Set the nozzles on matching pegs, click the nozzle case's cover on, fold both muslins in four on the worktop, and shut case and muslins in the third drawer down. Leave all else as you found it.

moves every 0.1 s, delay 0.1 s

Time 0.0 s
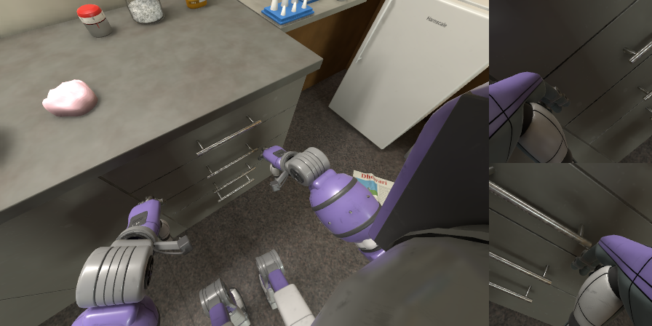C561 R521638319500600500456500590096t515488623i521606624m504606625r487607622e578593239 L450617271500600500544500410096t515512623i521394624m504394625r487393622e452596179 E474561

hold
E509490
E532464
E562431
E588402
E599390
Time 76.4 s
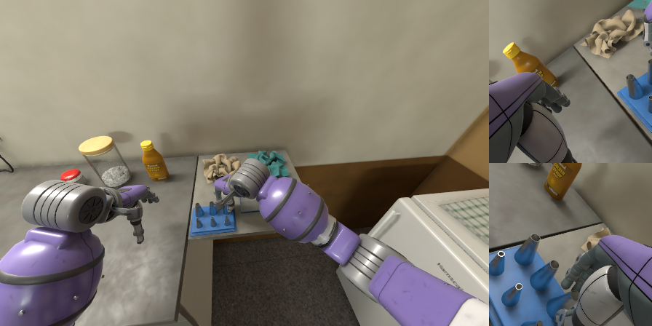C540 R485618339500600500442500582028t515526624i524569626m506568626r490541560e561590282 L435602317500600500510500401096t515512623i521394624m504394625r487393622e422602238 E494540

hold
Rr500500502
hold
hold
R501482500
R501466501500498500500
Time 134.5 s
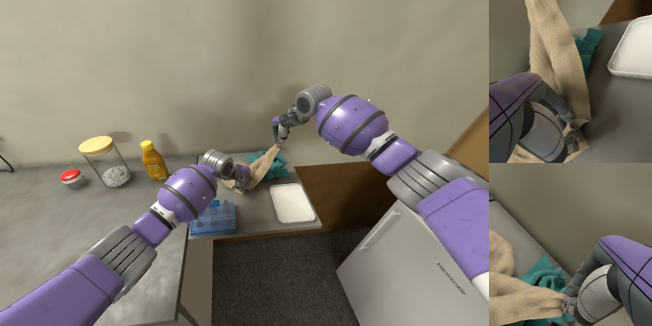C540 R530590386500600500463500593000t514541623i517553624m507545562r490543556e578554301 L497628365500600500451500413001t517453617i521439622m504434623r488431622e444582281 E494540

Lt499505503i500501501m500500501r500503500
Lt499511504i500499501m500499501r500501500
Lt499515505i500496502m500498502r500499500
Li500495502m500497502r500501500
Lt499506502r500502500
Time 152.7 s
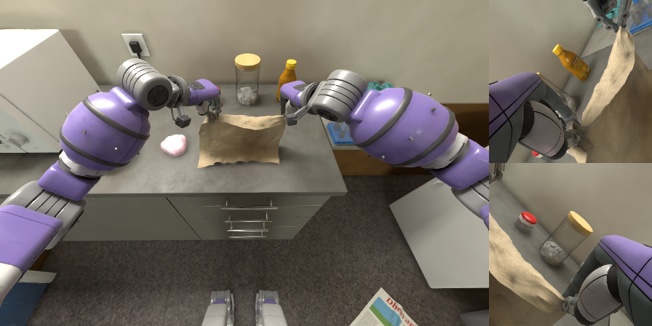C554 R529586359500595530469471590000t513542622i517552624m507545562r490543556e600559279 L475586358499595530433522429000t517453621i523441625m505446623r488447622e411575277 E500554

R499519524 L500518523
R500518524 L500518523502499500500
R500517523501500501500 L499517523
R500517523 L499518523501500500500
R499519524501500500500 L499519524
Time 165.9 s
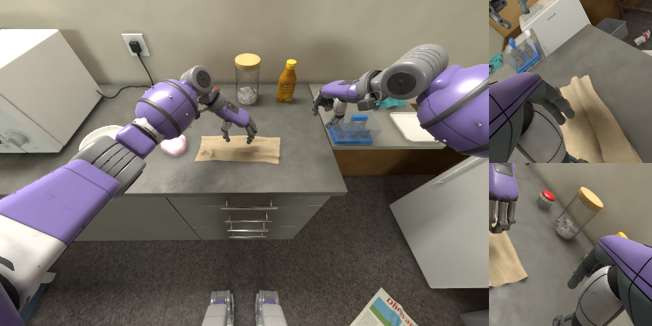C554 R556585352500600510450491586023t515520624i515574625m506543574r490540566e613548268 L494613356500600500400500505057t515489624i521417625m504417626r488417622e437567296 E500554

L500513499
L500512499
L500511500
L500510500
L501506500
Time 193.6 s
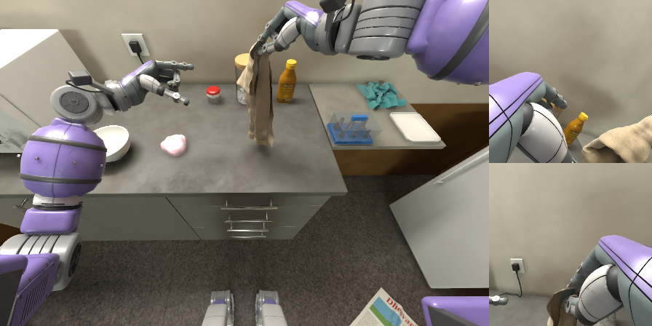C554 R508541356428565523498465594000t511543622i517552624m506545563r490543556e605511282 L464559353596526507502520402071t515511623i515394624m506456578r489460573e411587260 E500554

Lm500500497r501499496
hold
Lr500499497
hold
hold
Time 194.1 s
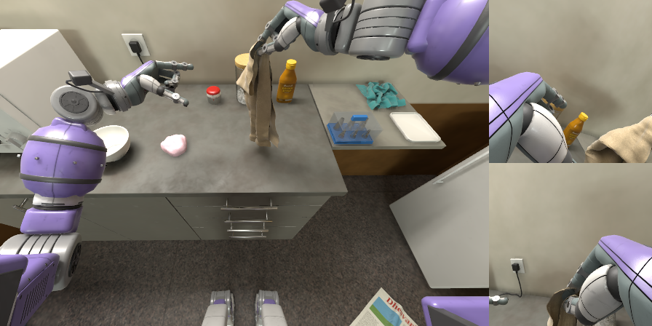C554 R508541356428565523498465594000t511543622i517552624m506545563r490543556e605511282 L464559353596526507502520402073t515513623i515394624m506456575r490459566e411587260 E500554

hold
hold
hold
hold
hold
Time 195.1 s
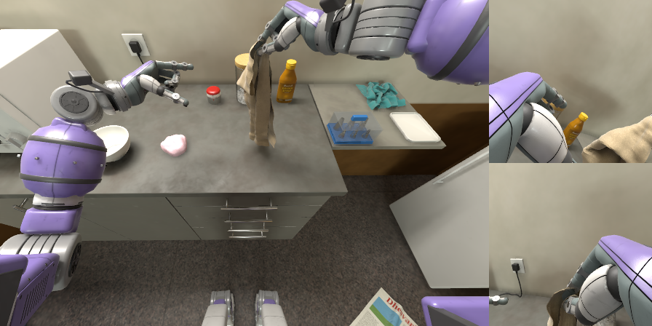C554 R508541356428565523498465594000t511543622i517552624m506545563r490543556e605511282 L464559353596526507502520402073t515513623i515394624m506456575r490460566e411587260 E500554

hold
hold
hold
hold
hold
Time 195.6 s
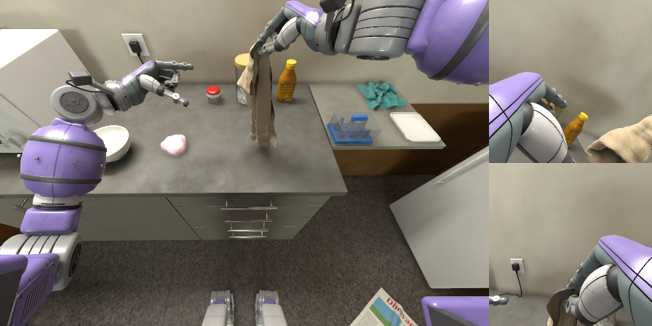C554 R508541356428565523498465594000t511543622i517552624m506545563r490543556e605511282 L464559353596526507502520402073t515513623i515394624m506456575r490460566e411587260 E500554

hold
R498500501500502500500 L502500498500497499500t500498501i500502501
R497500502500504500500 L505500497499493497500t500494502i500503501
R495500502500506500500e495499505 L507501496499490496500t500495501i500504501
R495500502500507500500e492498507 L509501495499488495500t500496501i500504501
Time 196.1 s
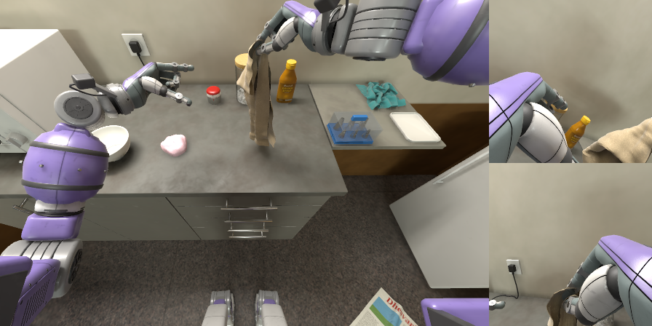C554 R507541357429565526502465594000t511543622i517552624m506545563r490543556e605511283 L465559353596524513509519402068t515509624i515397625m506456575r490460566e412588258 E500554

R494500503500508500500e492500508 L510501494499486495500t500485503i500515503m500500497r500500498
R494501504499509500500e491503510 L510502494498486495500t500496500i500501499m500500499r500501500
R495499503500509500500e490502510 L510500494499487495500t500498499r500500501
R494500503500509500500 L511501494499487495500t500500498i500494497m500500501r500500501
R494500503500508500500 L510501495499486495500i500501498m500500501
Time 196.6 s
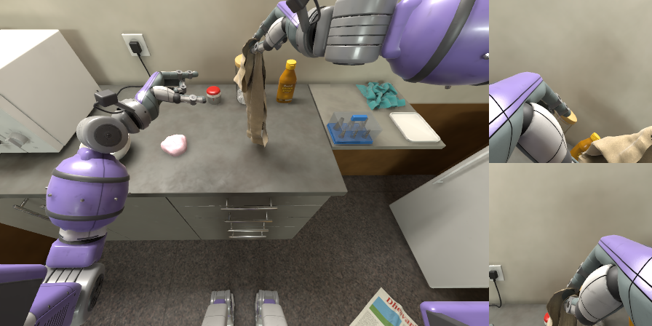C554 R504541359434565536517466593000t511543622i517552624m506545563r490543556e600511287 L471560351592516536534515407054t516501625i515408627m506456573r490460566e421596249 E500554

R494500503500508500500 L510501495498486495500t500495500e541515486
R495501504500508500500 L511501495498486495500t500494500i500506499e538511486
R494500504500508500500 L511501495499487495500i499503500e538508486
R494499504500509500500 L510501495499487495500t499495500i499504500e541506486
R495500503500508500500 L510501495499487495500t500495500i500505500e537504487
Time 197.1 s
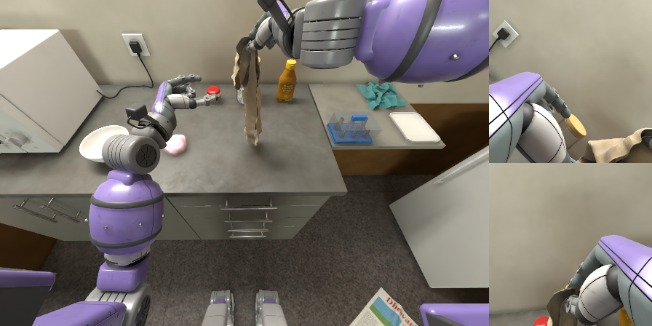C554 R501541362440565547532466588000t510543622i517552624m506545563r490543556e592511293 L476560349580507560560507420044t515494624i515413626m506456574r490460566e447604240 E500554

R497500501500505500500 L506500497499492497500t500495500i500504500e509501494
Lt500498500i500502500e478499502
Lt500488499i501511499m500500498r500500498e463496506
R499501501 Lt500499500i500501500m500501500r500500501e461495507
Lt500492499i500508499m500500499r500500499e463492508
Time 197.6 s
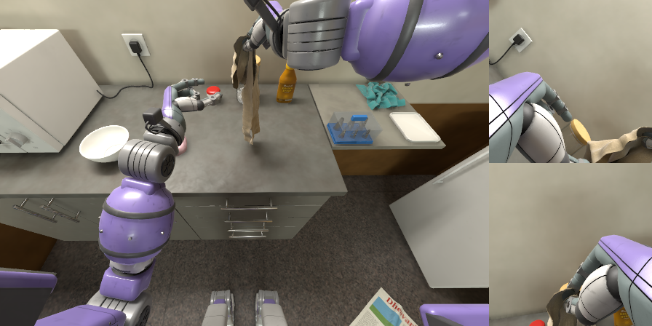C554 R500541362443565549536466587000t510543622i517552624m506545563r490543556e590511295 L477560348575506566566505425031t515485624i515422625m506456573r490460565e443604239 E500554

L502500500500499500500t500501500i500499500m500500501r500500501e467491508
R498499501500503500500 L505500498500495498500e492497503
R496501503500507500500 L508502496499490496500t500500501i500499501e521506497
R496501502500507500500 L508501496498490496500e529507496
R497499501500505500500 L507500497499492497500i500501500e523504497
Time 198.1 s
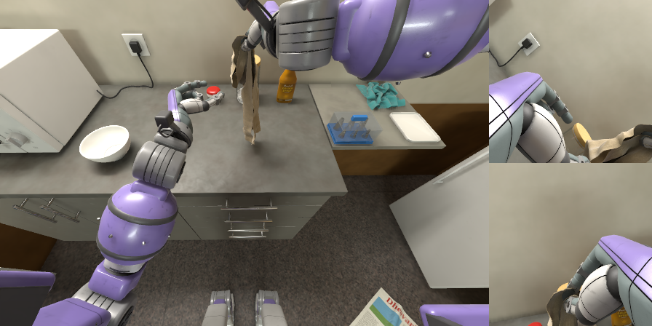C554 R499541363446565553541466585000t510543622i517552624m506545563r490543556e588510296 L480560347569504573573502431030t515484624i515422626m506456574r490460566e435602241 E500554

R498499501
L501501500
hold
hold
hold
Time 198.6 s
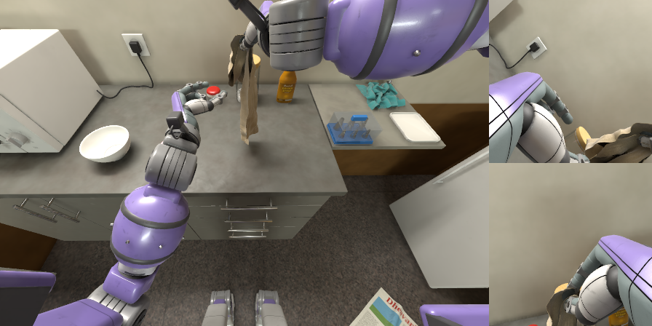C554 R499541364447565554544466583000t510543622i517552624m506545563r490543556e585510298 L480560347565503576576500435029t515483625i515423625m506456574r490460566e441603240 E500554

hold
hold
hold
hold
hold
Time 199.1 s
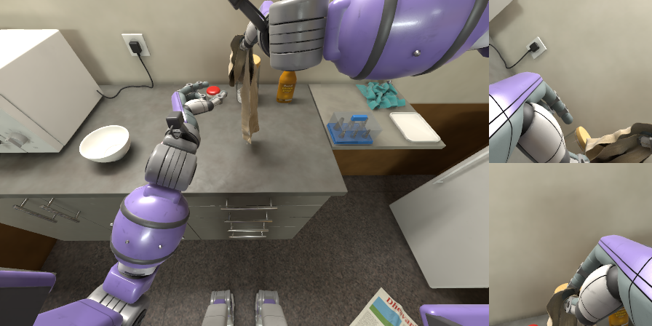C554 R499541364447565554543466583000t510543622i517552624m506545563r490543556e585510298 L480560347565503576576500435029t515483625i515423625m506456574r490460566e441603240 E500554

hold
hold
hold
hold
hold
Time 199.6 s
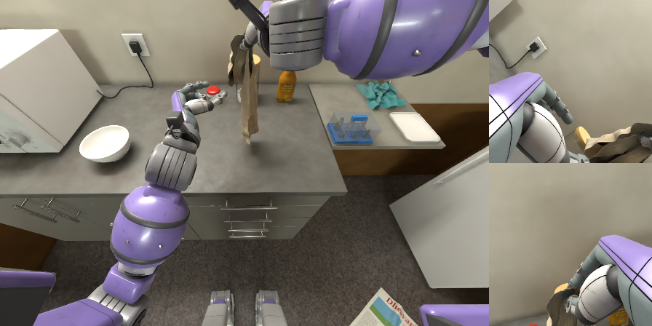C554 R499541364447565554543466583000t510543622i517552624m506545563r490543556e585510298 L480560347565503576576500435029t515483625i515423625m506456574r490460566e441603240 E500554

hold
hold
hold
hold
hold
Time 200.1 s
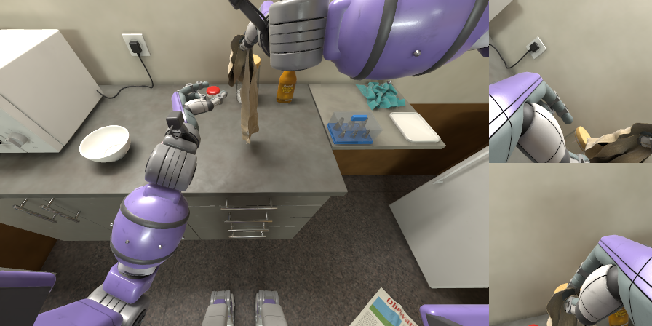C554 R499541364447565554543466583000t510543622i517552624m506545563r490543556e585510298 L480560347565503576576500435029t515483625i515423625m506456574r490460566e441603240 E500554

hold
hold
L503500502t500499500
L506500505e500499508
L510500508t500494499i500506499m500500499r500500499e497498514
L512501509t500498500i500502500m500500501r500500501e495496517
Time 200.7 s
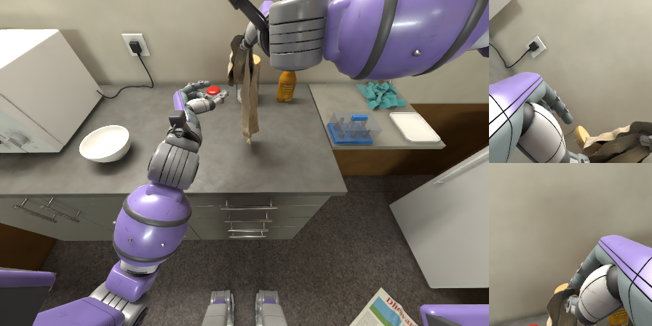C554 R499541364447565554543466583000t510543622i517552624m506545563r490543556e585510298 L482560348565503576576500435028t515483625i515423625m506456574r490460566e441603241 E500554

L512501510t500495499i500504500m499500500r500500499e495495518
L511500510t501491498i501508499m500500497r500500497e495495518
L511500511t500501500i499500500m500500501r500501500e495494519
L511501512t499503501m500500501r500500501e496494519
L510500512t499505501i499496501m500500502e500495516
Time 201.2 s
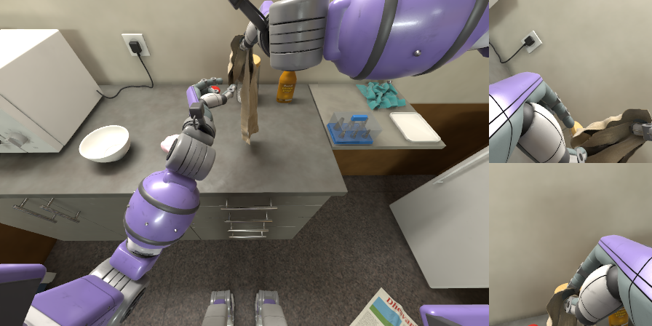C554 R499541364447565554543466583000t510543622i517552624m506545563r490543556e585510298 L489560354565503576576500435018t516476624i515429625m506457573r490460565e438600253 E500554

L510501511e501495516
L508500509e499495514
L505501506e497495511
L502500503e498497506
L501500501e500498502
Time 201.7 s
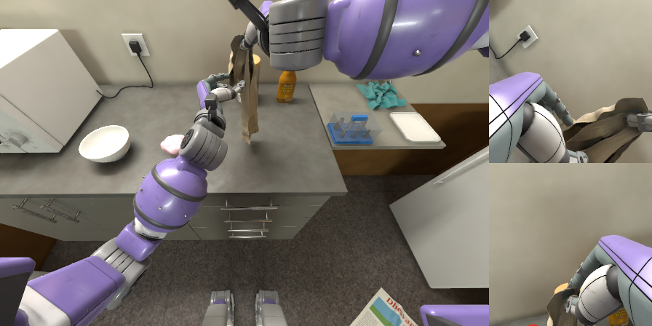C554 R499541363447565554543466583000t510543622i517552624m506545563r490543556e585510298 L492560358565503576576500435023t515480624i515426626m506457574r490460566e438598258 E500554

Le500499501
Lt500498500i500503500
Lt501494499i501506499m500500499
Lt500498500i500503500m500499500
Lt500498500i500503500m500499500
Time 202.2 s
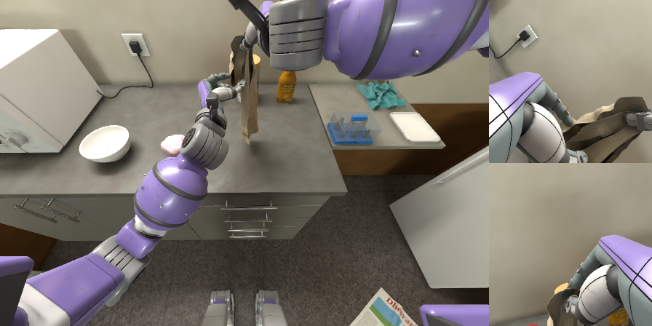C554 R499541364447565554543466583000t510543622i517552624m506545563r490543556e585510298 L493560359565503576576500435018t515476624i515430625m506457574r490460566e437598259 E500554

Lt500492499i501509498m500500499r500500498
Lt500501500i500501500m500500501r500500501
Lt500495499i500506499m500500499r500500499
Lt500501501i499498501m500500501r500500501
Lt500497500i500503500
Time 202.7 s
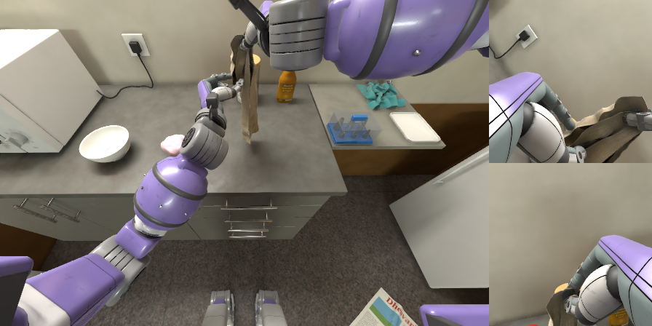C554 R499541364447565554543466583000t510543622i517552624m506545563r490543556e585510298 L493560359565503576576500435012t515473624i516435625m506456573r490460565e437598259 E500554

Lt500489498i501510498m500500498r500500498
Lt500497500i500502500m500500501r500500501
Lt500498500i500502500m500500501r500500501
Lt501493498i501507498m500500499r500500499
Lt501484495i502516494m500500497r500500497
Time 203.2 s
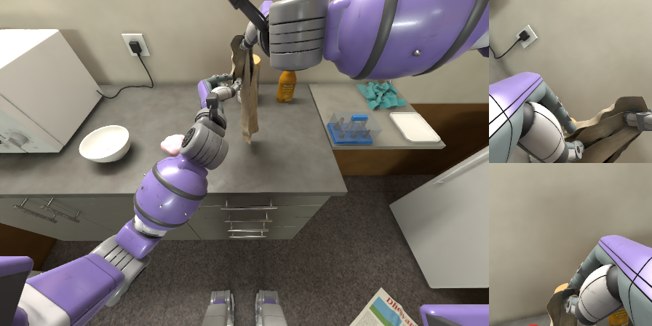C554 R499541364447565554543466583000t510543622i517552624m506545563r490543556e585510298 L493560359565503576576500435005t515467623i516439625m506456574r490460566e437598259 E500554

Lt501484495i502515494
Lt501487496i502511496m500500497r500500497
Lt501487495i502512495m500500497r500500497
Lt501487495i502513495m500500497
Lt501486494i502514494m500500497r500500497
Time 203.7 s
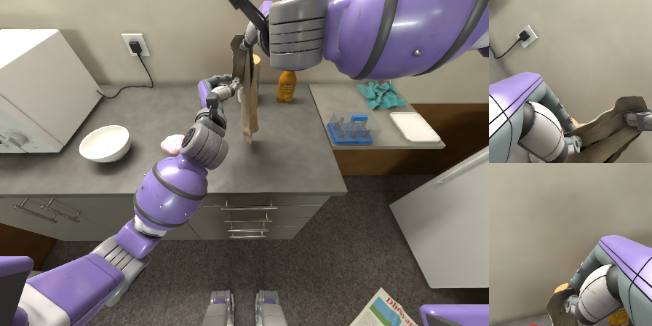C554 R499541364447565554543466583000t510543622i517552624m506545563r490543556e585510298 L493560359565503576576500435000t516460622i517446623m506456570r490460561e437598259 E500554

Lt501486495m500500497
Li503515494m500500497r500499497
Lm500500497
Lt502485494m500500497r500499498
Lt501484494i502516493m500499498r500499499
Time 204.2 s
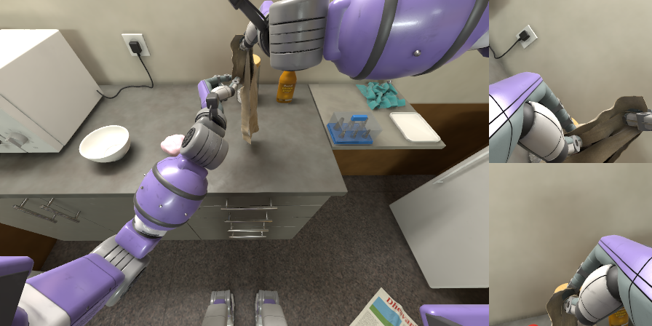C554 R499541364447565554543466583000t510543622i517552624m506545563r490543556e585510298 L493560359565503576576500435000t516460623i518446624m507456565r490459557e437598259 E500554

Lm500499498r500499499
Lr500498499
hold
hold
R499500499500499500500 L497500499500501502500
R499500499500498500500 L495499499499503504500
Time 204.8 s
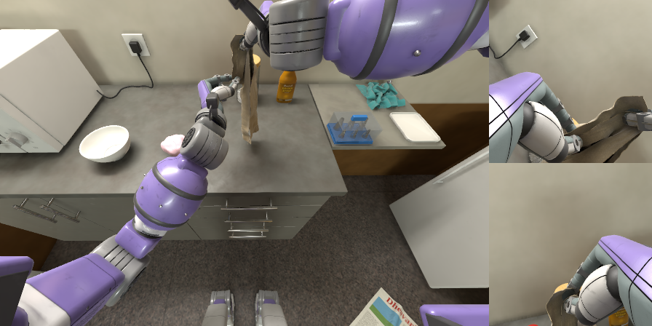C554 R499541363447565554543466583000t510543622i517552624m506545563r490543556e585510298 L493560359565503576576500435000t516460623i517446624m507455562r490456556e437598259 E500554

R499500498500497500500 L493498498499504506500
R499501498500497500500 L492498498500504507500
R498501498500496500500 L491498498500505507500
R498501497500496500500 L490497498500506507500
R498501497500495500500 L489496498499506508500
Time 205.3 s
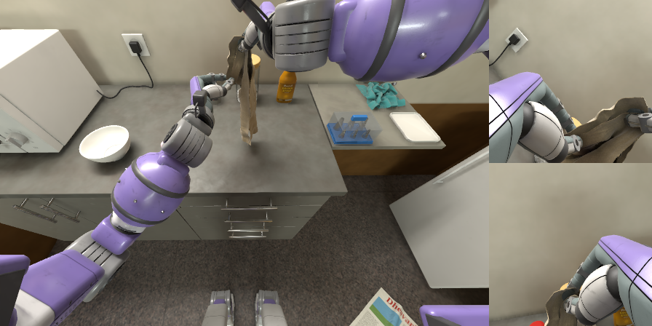C554 R498541362444565550537466586000t510543622i517552624m506545563r490543556e587511297 L488559357571512570569509428000t516460623i517446624m507455562r490456556e425593261 E500554

R498501497500495500500 L488496498499506509500
R498500497500495500500 L488495498500507510500
R498500497500494500500 L488493498500508510500
R498501496500494500500 L487493499499508510500
R497501496500494500500 L487492499499507511500
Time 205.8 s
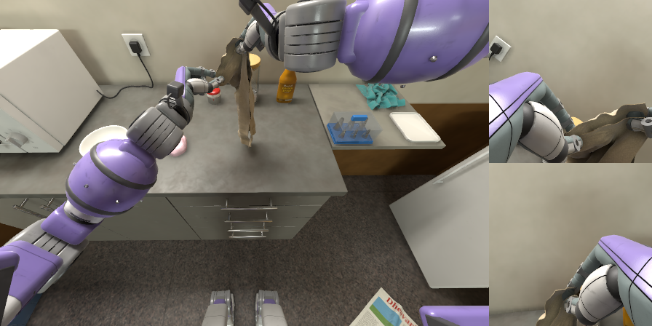C554 R496542360439566544528466590000t510544622i517552624m506545563r490543556e590512295 L482557356575527560557519420000t516460623i517446624m507455562r490456556e408582263 E500554

R497501496500494500500e504498497 L487491499499508511500e468467506
R498501497500494500500 L488490499499508511500e469465505
R498501497500494500500 L488489499499508511500
R497501496500494500500 L489489499499508511500
R497501496500494500500 L490489499500508511500
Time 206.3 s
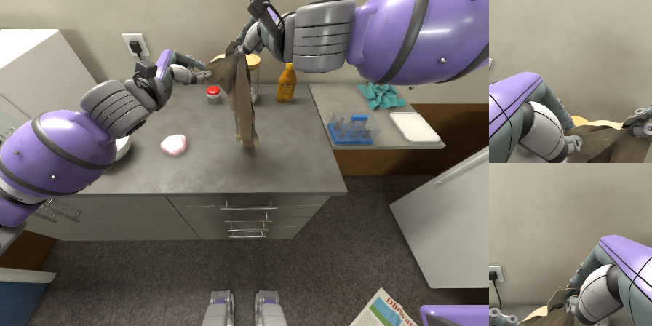C554 R495542358435566538519466592000t510544622i517552624m506545563r490543556e592512294 L476553355576542550542527413000t516460623i517446624m507455562r490456556e396568265 E500554

R498501496500494500500 L491489499500508511500
R498501497500494500500 L492489499499508510500
R498501497500495500500 L493490499499507510500
R498501497500495500500 L494490499500507510500
R498501497499495501500 L495491499499507509500
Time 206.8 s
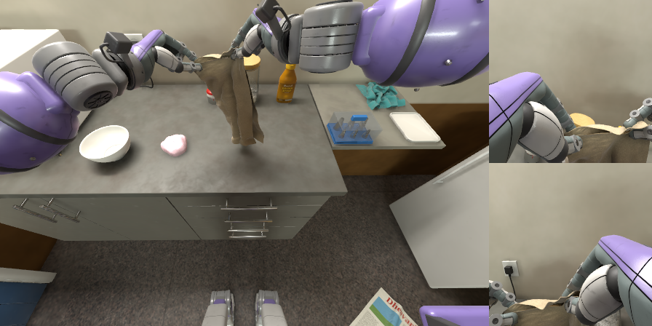C554 R493543356431566531509465593000t510544621i517552624m506545563r490543556e594512293 L472548354573557539523533408000t516460623i517446624m507455562r490456556e387553266 E500554

R498501498500495500500 L496492499499506508500
R498500498500495500500 L496492500500506508500
R499500498500496500500 L497494500500505508500
R499500498500497500500 L497494499499505507500
R499501498500497500500 L498495499499504506500
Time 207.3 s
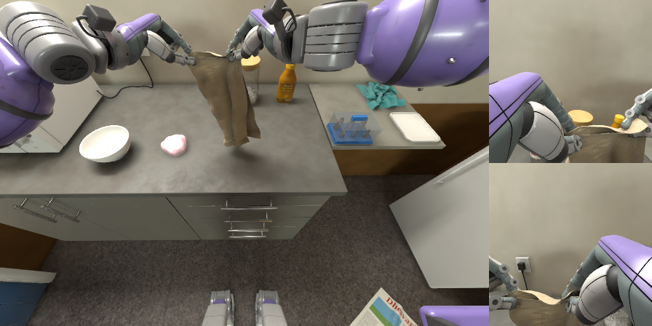C554 R492543354429565525501466594000t510544621i517552624m506545563r490543556e595513292 L470545354567568531508534406000t516461623i517446624m507455562r490456556e385545268 E500554

R499501498500497500500 L498495499500504505500
Lt501483493
hold
hold
hold
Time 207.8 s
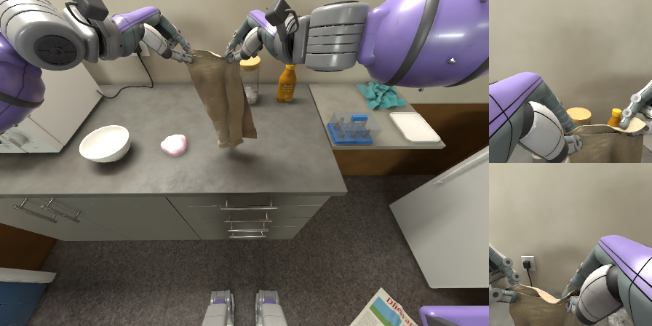C554 R491544354428565523498466594000t510544621i517552624m506545563r490543556e596513291 L469543353564572527502534406000t516461623i517446624m507455562r490456556e385542269 E500554

hold
hold
hold
hold
hold
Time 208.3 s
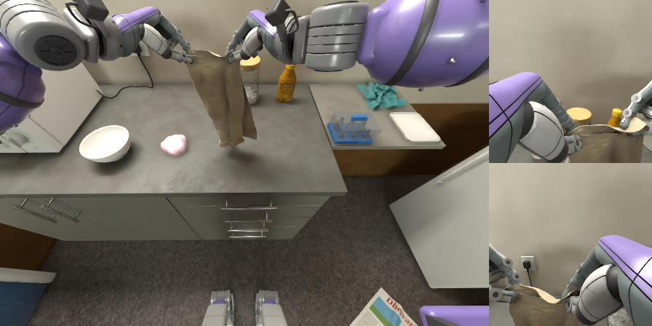C554 R491544354428565523498466594000t510544621i517552624m506545563r490543556e596513291 L469543353564571527502534406000t516461623i517446624m507455562r490456556e385542269 E500554

hold
hold
hold
hold
R500501496 L499500496
R499502491499500499500e501496498 L498500491499500500500
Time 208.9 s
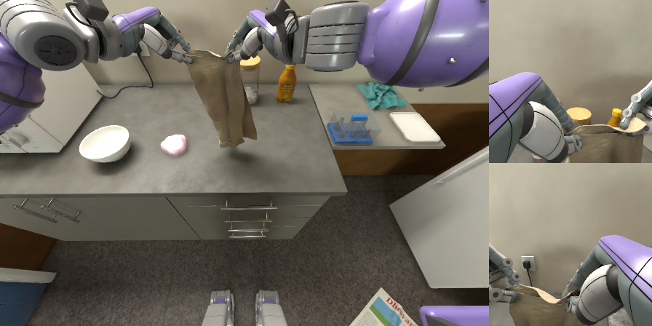C554 R491544353428565523498466594000t510544621i517552624m506545563r490543556e596513291 L469543353564571527502534406000t516461623i517446624m507455562r490456556e385542268 E500554

R499502487e501495498 L497499486
R498503483499501499500 L497498483499501499500
R499505481498501498500 L497499481498501498500
R499503481 L497497481
R499503482498500499500 L497499481499500499500
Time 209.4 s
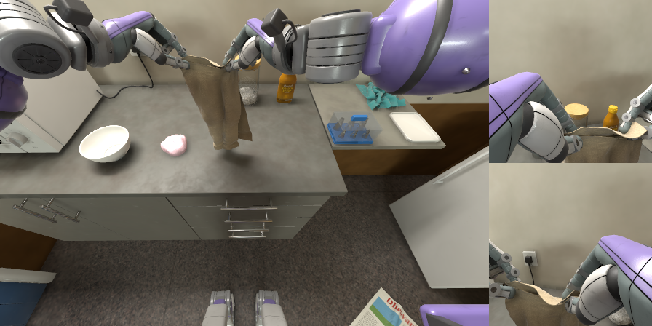C554 R490545346429567522498467594000t510544621i517552624m506545563r490543556e596512291 L468543346565571526502532405000t517461623i517446624m507455562r490456556e382540263 E500554

R499504482498501499500 L497499482499500499500
R499504482498501498500 L496498482498501498500
R499504483e499496499 L496498482
R499503486499500499500 L497498486
R500503490499500499500 L498498491499500499500
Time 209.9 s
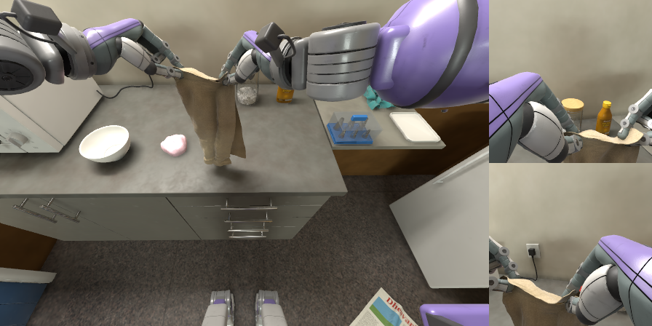C554 R489547336431569521498470595000t509544621i517551624m506545563r490543556e597512290 L467543336567570523502530405000t517461623i517446624m507455562r490456556e378536255 E500554

L498499496
L498499499
hold
hold
hold
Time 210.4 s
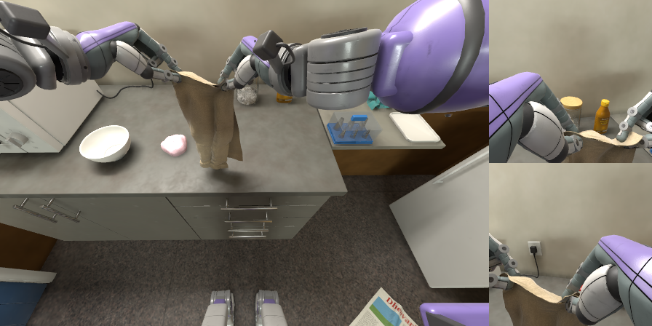C554 R489548334431569520498471596000t509544621i517551624m506545563r490543556e596511291 L466543333568570523502529404000t517461623i517446624m507455562r490456556e377535253 E500554

hold
hold
hold
hold
hold
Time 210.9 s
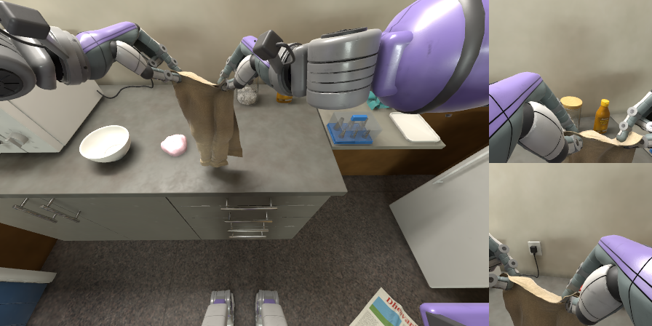C554 R489548334431569520498471596000t509544621i517551624m506545563r490543556e596511291 L466543333568570523502529404000t517461623i517446624m507455562r490456556e377535253 E500554

hold
hold
R501505503 L499503503501500500500
R501510507501500499500 L499509507
R501516511502500499500 L499514511502500500500
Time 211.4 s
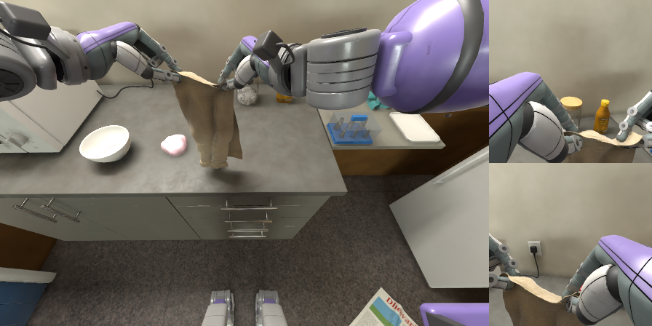C554 R489549335431570520498470595000t509544621i517551624m506545563r490543556e596513291 L466544334568570523502530405000t517461623i517446624m507455562r490456556e377536253 E500554

R501518514503500500500 L499517513503500500500
R500520515503501500500 L499519514503500500500
R500520516502501500500e496514505 L499519515503500500500
R500518516502500500500e496511504 L499517516
R501516517502500500500 L499516518502500500500e504508509
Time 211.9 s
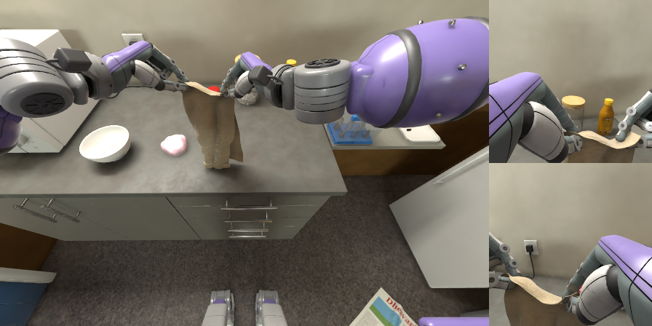C554 R489557341431569523498466594000t509544621i517551624m506545563r490543556e595520293 L466553340568569526501534406000t517461623i517446624m507455562r490456556e379541255 E500554

R501517518502500500500 L499516519
R501517519 L499515518502499500500
R500515519502500500500 L499514518
R500516518 L499516519502500500500
R501517518501500500500e494510503 L499516519
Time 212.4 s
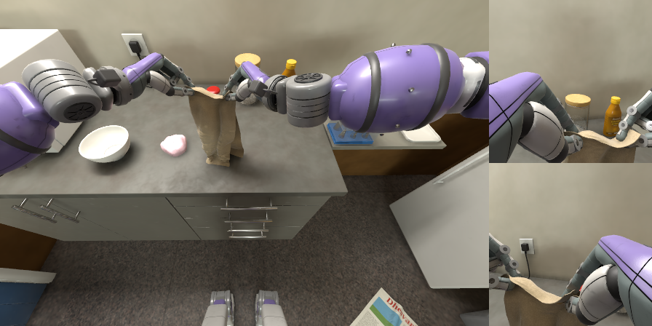C554 R488565350431568525498463593000t509544621i517551624m506545563r490543556e593526295 L466561349567568528502536407000t517461623i517446624m507455562r490456556e381546260 E500554

R501516519502501500500 L499515519502500500500
R501516519 L499515519
R501517518501500500500 L499516519502499500500
R500515518502500500500 L499515519
R500516518 L499516519502500500500
